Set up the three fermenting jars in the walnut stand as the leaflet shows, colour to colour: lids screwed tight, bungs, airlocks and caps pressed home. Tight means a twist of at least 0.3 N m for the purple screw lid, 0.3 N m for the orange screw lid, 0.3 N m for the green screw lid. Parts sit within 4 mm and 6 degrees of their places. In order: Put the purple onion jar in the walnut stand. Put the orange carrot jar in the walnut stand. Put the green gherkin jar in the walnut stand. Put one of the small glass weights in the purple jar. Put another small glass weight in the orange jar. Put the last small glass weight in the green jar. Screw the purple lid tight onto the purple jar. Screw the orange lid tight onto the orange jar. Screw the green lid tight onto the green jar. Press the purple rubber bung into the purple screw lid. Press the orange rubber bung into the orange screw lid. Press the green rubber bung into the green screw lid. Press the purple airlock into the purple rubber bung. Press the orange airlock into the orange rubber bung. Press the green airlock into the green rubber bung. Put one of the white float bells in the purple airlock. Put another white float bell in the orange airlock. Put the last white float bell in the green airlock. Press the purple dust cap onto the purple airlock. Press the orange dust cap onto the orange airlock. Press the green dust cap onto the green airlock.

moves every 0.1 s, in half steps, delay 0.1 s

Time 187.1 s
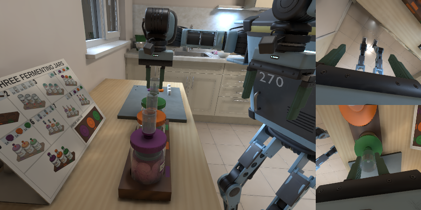C524 R499553399500600500400500504033e518511472 L566542345500600500464500593110e597487273

R500520500
R500520500
R500518500
R500524500
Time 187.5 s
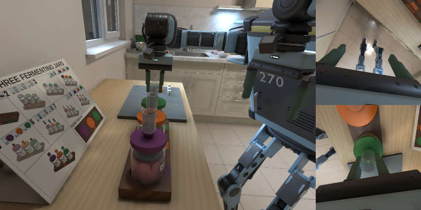C524 R499555399500600500400500504033e518513472 L567542345500600500464500593110e597487273

hold
hold
R500516502
R500508502
R500502500
